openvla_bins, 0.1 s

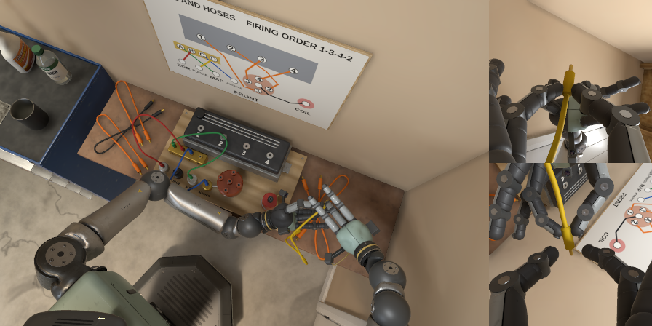R 240 126 949, -32 -55 77, -57 -54 -62, 26, tips 0 -23 145, 23 100 131, 0 21 146, -23 103 129. L 210 123 977, 83 -31 -47, -56 -50 -66, 6, tips 0 9 144, 23 -78 145, 0 -15 145, -23 -79 145. Base. Camera 1309, 0 -29 -96

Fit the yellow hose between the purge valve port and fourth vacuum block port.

128 128 128 128 128 128 52 128 128 128 128 127 129 128 128 128 128 128 128 128 128 128 128 128 128 0 128 128 128 128 128 128 128 128 128 128 128 128 128 128 128
